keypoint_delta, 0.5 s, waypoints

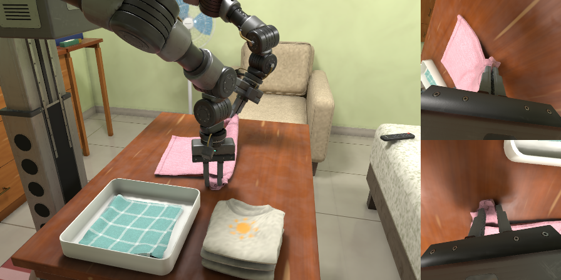R 5 494 759, 0 100 0, -100 0 -8, 23. L 78 422 1068, -48 85 -23, 76 53 37, 3. Camera 510, 0 44 90, 100 0 0

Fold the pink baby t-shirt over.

R504502500490500500510500501 L500500500497498498504502501
